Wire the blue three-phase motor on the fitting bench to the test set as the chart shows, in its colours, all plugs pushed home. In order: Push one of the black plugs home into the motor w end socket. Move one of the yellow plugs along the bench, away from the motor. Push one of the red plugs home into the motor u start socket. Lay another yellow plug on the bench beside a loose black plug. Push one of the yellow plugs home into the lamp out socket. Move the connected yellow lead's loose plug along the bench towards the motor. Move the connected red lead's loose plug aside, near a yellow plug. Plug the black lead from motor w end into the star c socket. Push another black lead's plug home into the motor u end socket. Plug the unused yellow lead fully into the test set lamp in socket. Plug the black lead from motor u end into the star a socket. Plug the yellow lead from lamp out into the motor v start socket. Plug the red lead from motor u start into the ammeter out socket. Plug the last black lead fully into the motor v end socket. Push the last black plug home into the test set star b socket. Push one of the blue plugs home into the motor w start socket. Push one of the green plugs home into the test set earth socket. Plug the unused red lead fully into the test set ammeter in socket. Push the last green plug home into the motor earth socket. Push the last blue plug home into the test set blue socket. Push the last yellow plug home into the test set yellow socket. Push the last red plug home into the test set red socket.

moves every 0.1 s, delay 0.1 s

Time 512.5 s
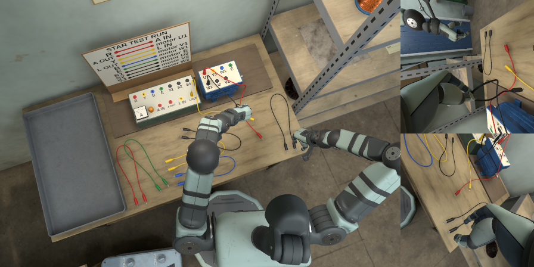C577 R603825313517594472446533578017t513519604i512560605m506536562r492534555e636712279 L538800345496577564400494500000t512465605i514457605m506463555r492465548e501704280

hold
hold
hold
hold
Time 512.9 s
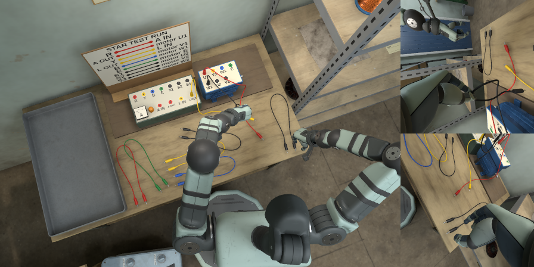C577 R603825313517594472446533578017t513519604i512560605m506536562r492534555e636712279 L538800345496577564400494500000t512465605i514457605m506463555r492465548e501704280

hold
L503503496
L507508492
L510514488e499508507
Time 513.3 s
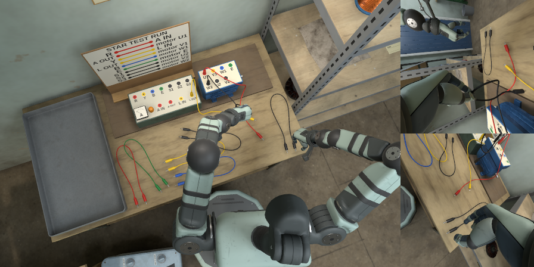C577 R603825313517594472446533578017t513519604i512560605m506536562r492534555e636712279 L538801344496577564400495500000t512465605i514457605m506463555r492465548e501704280

L511518487e497511510
L507522486
L502524487
L496525489
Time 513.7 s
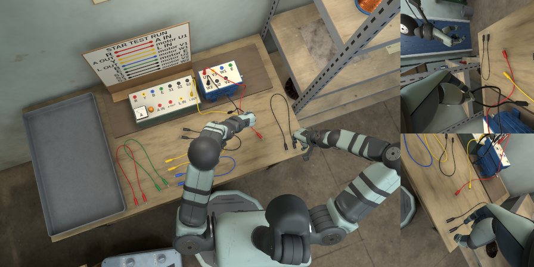C577 R603825313517594472446533578017t513519604i512560605m506536562r492534555e636712279 L543809340496577564400494500000t512465605i514457605m506463555r492465548e502708283

L489525491
L484523493
L481522495
L479520496
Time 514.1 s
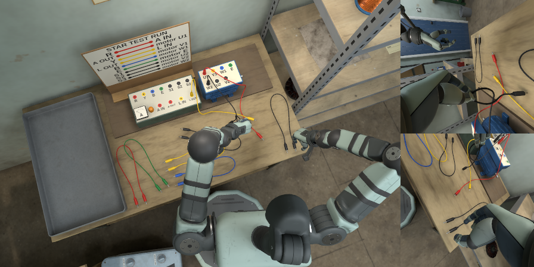C577 R603825313517594472446533578017t513519604i512560605m506536562r492534555e636712279 L539820336496577564400494500000t512465605i514457605m506463555r492465548e501715289

L479519497
L479519497
L478519497
L477519498
